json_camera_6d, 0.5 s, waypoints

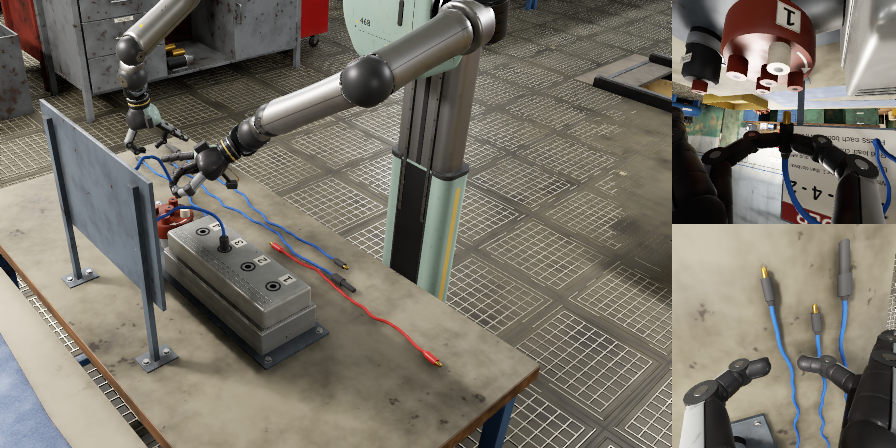R -531 -212 1953, 3 77 64, 81 -39 43, 27, tips 0 -23 129, 23 101 130, 0 21 131, -23 101 130. L -381 -81 1574, -84 55 5, 30 52 -80, 8, tips 0 16 127, 23 -104 128, 0 -10 131, -23 -103 128. Base. Camera 1838, 5 -84 -54
{"right": {"position": [-0.531, -0.212, 1.953], "rotation": [-0.580, -0.507, 0.637, 0.814, -0.392, 0.429], "gripper": 0.027, "thumb": [0.000, -0.023, 0.129], "index": [0.023, 0.101, 0.130], "middle": [0.000, 0.021, 0.131], "ring": [-0.023, 0.101, 0.130]}, "left": {"position": [-0.381, -0.081, 1.574], "rotation": [0.464, 0.652, 0.600, 0.296, 0.525, -0.798], "gripper": 0.008, "thumb": [0.000, 0.016, 0.127], "index": [0.023, -0.104, 0.128], "middle": [0.000, -0.010, 0.131], "ring": [-0.023, -0.103, 0.128]}, "base": [0.000, 0.000, 0.000]}

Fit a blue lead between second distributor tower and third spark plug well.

{"right": {"position": [-0.570, -0.234, 2.012], "rotation": [-0.639, -0.588, 0.495, 0.767, -0.450, 0.456], "gripper": 0.027, "thumb": [0.000, -0.023, 0.129], "index": [0.023, 0.103, 0.129], "middle": [0.000, 0.022, 0.131], "ring": [-0.023, 0.103, 0.129]}, "left": {"position": [-0.394, -0.064, 1.579], "rotation": [0.269, 0.754, 0.599, 0.298, 0.526, -0.796], "gripper": 0.000, "thumb": [0.000, 0.008, 0.123], "index": [0.023, -0.104, 0.128], "middle": [0.000, 0.004, 0.123], "ring": [-0.023, -0.103, 0.128]}, "base": [0.000, 0.000, 0.000]}
